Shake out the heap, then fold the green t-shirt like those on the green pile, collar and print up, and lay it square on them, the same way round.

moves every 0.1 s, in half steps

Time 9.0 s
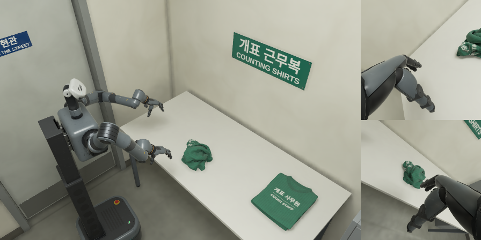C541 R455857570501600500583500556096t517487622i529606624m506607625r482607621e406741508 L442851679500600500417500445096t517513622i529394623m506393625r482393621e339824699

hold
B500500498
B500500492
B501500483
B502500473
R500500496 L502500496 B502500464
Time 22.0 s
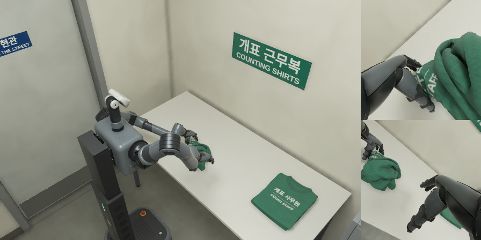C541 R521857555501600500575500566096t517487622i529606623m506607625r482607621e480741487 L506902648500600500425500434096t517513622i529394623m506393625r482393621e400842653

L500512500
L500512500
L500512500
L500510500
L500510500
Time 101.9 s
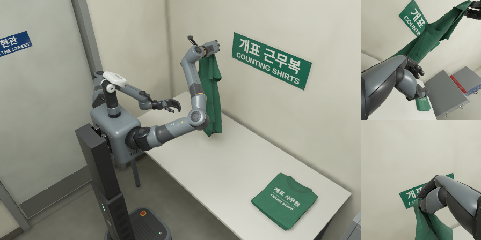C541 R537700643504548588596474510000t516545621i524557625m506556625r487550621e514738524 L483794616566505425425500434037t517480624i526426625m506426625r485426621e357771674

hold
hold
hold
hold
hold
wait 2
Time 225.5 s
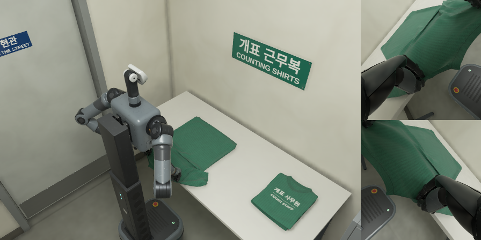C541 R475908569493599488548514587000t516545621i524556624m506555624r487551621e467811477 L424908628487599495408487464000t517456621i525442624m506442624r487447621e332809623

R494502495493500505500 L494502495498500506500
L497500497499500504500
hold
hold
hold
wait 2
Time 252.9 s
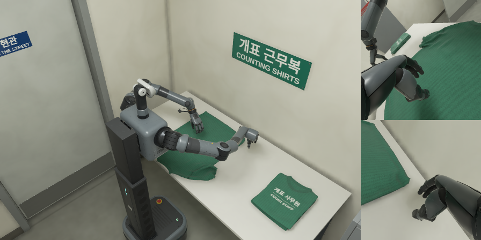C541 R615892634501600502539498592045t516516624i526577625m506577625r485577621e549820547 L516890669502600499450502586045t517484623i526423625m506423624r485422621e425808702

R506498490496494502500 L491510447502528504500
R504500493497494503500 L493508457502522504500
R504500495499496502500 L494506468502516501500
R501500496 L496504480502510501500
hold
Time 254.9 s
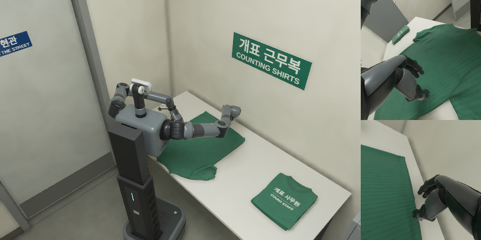C541 R584892695499600500500500600045t516516624i526577625m506577625r485577621e551820593 L479892684499600501436499577045t517484623i526423625m506423624r485422621e386809693

B500500578
B500500575
B500500570
B500500563
R501498498 B500500554
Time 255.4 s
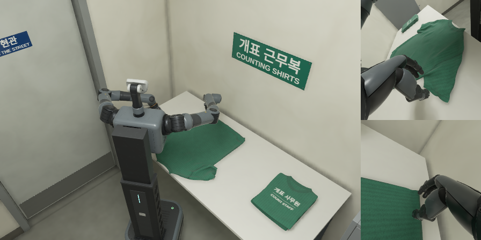C541 R543892736499600500472500596045t516516624i526577625m506577625r485577621e542820626 L446892695499600500416499555045t517484623i526423625m506423624r485422621e356809678

B500500544
R504500497 B500500533
L504498497 B500500521
R504500498 B500500509
R506500497 L504500500
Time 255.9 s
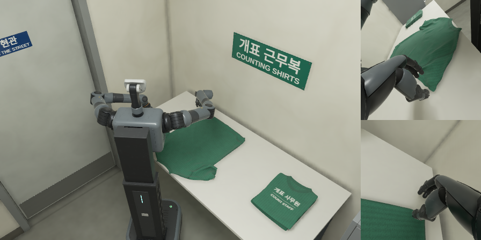C541 R529892745500600500463500593045t516516624i526577625m506577625r485577621e536820638 L435892696499600500412499547045t517484623i526423625m506423624r485422621e345809669

hold
hold
hold
hold
E498500
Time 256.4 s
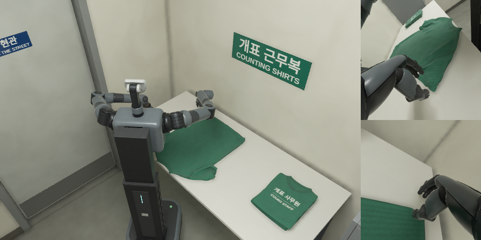C541 R530892745499600500463500593045t516516624i526577625m506577625r485577621e536820638 L436892696499600500412499547045t517484623i526423625m506423624r485422621e346809670

E483499
E455495
E422491
E398488
E391488
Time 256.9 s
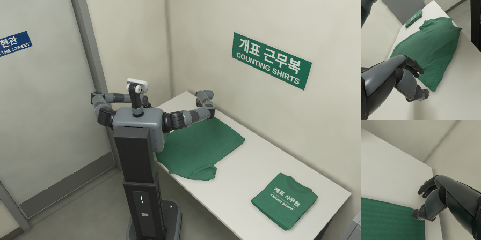C541 R530892745499600500463500593045t516516624i526577625m506577625r485577621e536820638 L436892696499600500412499547045t517484623i526423625m506423624r485422621e346809670

E405489
E436493
hold
hold
hold
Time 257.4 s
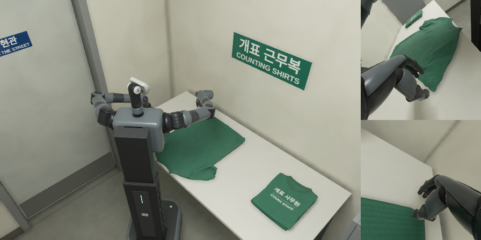C541 R530892745499600500463500593045t516516624i526577625m506577625r485577621e536820638 L436892696499600500412499547045t517484623i526423625m506423624r485422621e346809670

hold
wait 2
R502508499500498500500 L500508500500502500500
R503516497500496500500 L502516499500506500500
R503528497500492500500 L502528499500510500500
R506536498500490500500 L502536499500512500500
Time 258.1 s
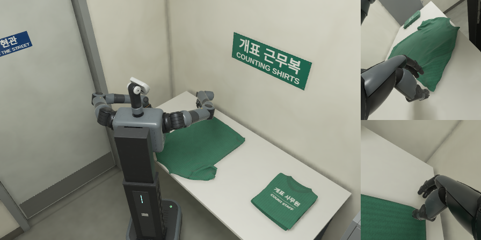C541 R530895744500600500460500592045t516516624i526577625m506577625r485577621e534821639 L436895696499600500414499551045t517484623i526423625m506423624r485422621e347811670

R506544498500488500500 L503544497500516500500
R507548496500488500500 L503548497500518500500
R506546498502488499500 L502546499500516500500
R506540498502488499500 L502540499500514500500
R503530497500492500500 L502530499500510500500
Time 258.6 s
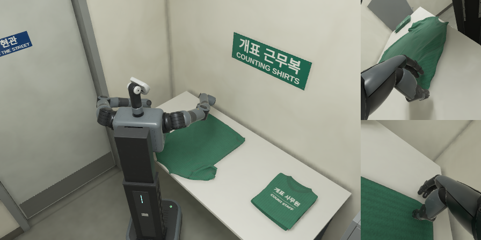C541 R532907744500600501450499587045t516516624i526577625m506577625r485577621e524827645 L437907696500600500422500563045t517484623i526423625m506423624r485422621e354819670

R502522496500494500500 L502520499500508500500e514506501
R500512497 L500510500
hold
hold
hold
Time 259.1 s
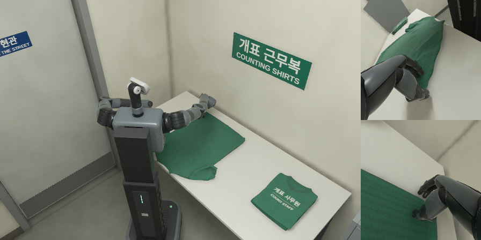C541 R533910744500600501448499585045t516516624i526577625m506577625r485577621e518827648 L437910695500600500425500566045t517484623i526423625m506423624r485422621e357821670

Rt501500499
R500502500 L500502500
hold
R499504498 L499504498
L499504498
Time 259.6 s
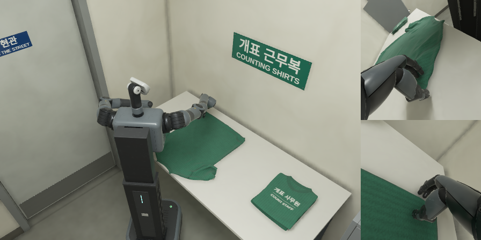C541 R533910744500600501448499586045t517516623i526577625m506577625r485577621e518827649 L437911695500600500425500566045t517484623i526423625m506423624r485422621e357821670

L500506500
R499504498t500501501
L500504500
R499506498 L500504500
Rt501501500 L500506500
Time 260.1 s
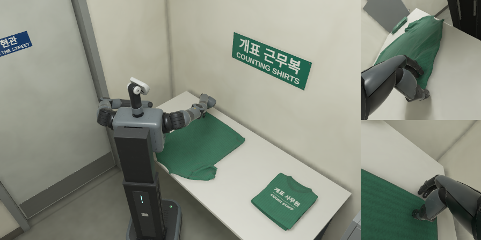C541 R532910744500600501448500586045t516516624i526577625m506577625r485577621e518827649 L437912695500600500425500566045t517484623i526423625m506423624r485422621e357822670

R500506500498500501500t501503500i500497500m500497500r500498500 Lt500497500i500503500m500503500r500503500
R502504499t501504499i500496499m500498499r501493500 L503504500t500496500i500502500m500501500r501506500
R502504499t500502500m500498500r500498500 L504504499t500498500i500502500m500502500r500502500
R505504496t500503500i500497500m500499500r500495500 L503504497t500499500r500504500
R503504495t500509499i500495499m500497499r500496500 L503504497t501492499i500505499m500503500r500504500
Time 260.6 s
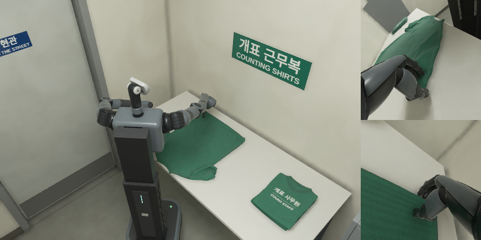C541 R533910743500600500448500586039t517519623i526573624m506575625r485573621e515827650 L437912695500600500425500566039t517481623i526425625m506425624r485426621e357822670

R503504495t500503500i500496500m500495500 L503504497t500499500i500502500m500502500r500502500
R503504495t500503500i500496500r500496500 L506502498500500500500t500496500i500504500m500504500r500505500
R502504496t500502501i500497501m500496501 L506504498t499498501m500504501
R502504496i500496500m500495500r500496500 L503504497i500503500m500504500r500505500
R503506495t500503500i500495500m500495500r500496500 L502504499t500496500i500503500m500504500r500504500
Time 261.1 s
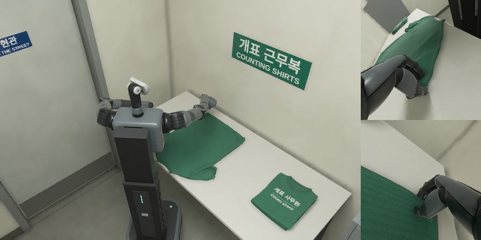C541 R533910742500600500448500586026t517525624i525567625m506569625r486567621e520828647 L438912694500600500425500566028t517476624i526431624m506431624r486433621e358822670

R503506495t500504500i499495500m500494500r500496500 L503504497t500495500i499506501m500505500r500505500
R503506495t500504500i500495500m500495500r500496500 Lt500495500i500503501r500505500
R503506495t500506500i500495500m500494500r500496500 L503504497t500495500i500504500m500504500r500505500
Rt500504500i500495500m500494500r500496500 Lt500495500i499506500m500505500r500504500
R503506497t500504500i500495500m500494500r500496500 L504504499t500495500r500505500
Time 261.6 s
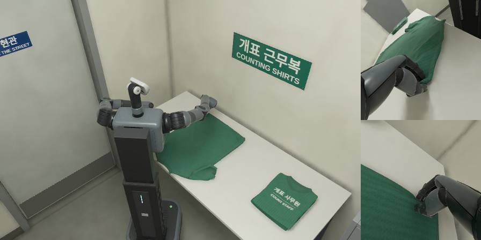C541 R534910741500600500448500586011t517531623i525559625m506559625r486560621e523828645 L439912693500600500425500566013t517468624i525439625m506438624r486441621e358822670

R502506496t500504500i499494500m500494500r500496500 L504504499t500495500i500505500m500504500r500505500
R503506495t500504500i499494500m500494500r500496500 Lt500495500i499506500m500505500r500505500
Rt500504500i499494499m500494499r500496500 Lt500494500i499505500r500505500
Rt500504500i499493499m500494499r500495500 L501504502t500494500i499506500m500505500r500505500
R500506500t499505500m500494499r500495500 Lt500494499i499506499m500505500r500506500
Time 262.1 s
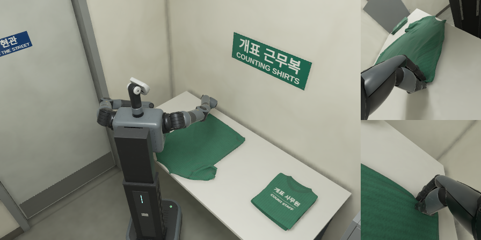C541 R535910740500600500448500586002t517534624i524553625m506552625r487554621e524828644 L440912692500600500425500566001t517462625i524446625m506445625r487449621e358822670

Rt500508498i500495498m500497498r501493500 Lt500493499i499507499m500505500
Rt502520493i499488495m500493496 Lt500495499i500504499m500505500
Rt504531487i498482492m500489494 Lt500496499i500502499m500506500
Rt504532485i498480491 L498506501t501490497i500506498m500502499
Rt504532486 Lt503476492i499512495m500505497
